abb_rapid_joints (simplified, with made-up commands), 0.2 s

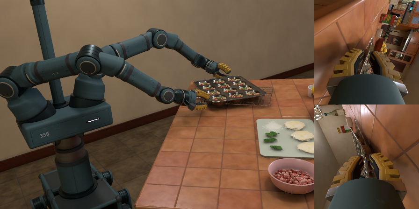R joints -49 88 11 63 138 20 99, 420 537 57, 18 92 -34, -7 -33 -94, 16. L joints 93 54 -4 54 87 68 146, 179 888 56, 88 32 -34, 32 12 94, 16. Torso joints 117. Camera 1488 -297 562, -82 45 -35, 51 85 -10
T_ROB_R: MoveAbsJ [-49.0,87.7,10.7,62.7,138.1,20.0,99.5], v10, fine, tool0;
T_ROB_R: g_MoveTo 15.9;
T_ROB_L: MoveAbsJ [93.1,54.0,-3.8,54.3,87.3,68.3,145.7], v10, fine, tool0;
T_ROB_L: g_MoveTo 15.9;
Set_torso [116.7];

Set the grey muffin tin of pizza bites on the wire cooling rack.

T_ROB_R: MoveAbsJ [-49.0,82.2,10.0,69.1,140.5,21.0,98.2], v200, fine, tool0;
T_ROB_R: g_MoveTo 56.0;
T_ROB_L: MoveAbsJ [94.5,49.9,-4.2,58.0,86.4,70.1,146.3], v200, fine, tool0;
T_ROB_L: g_MoveTo 56.0;
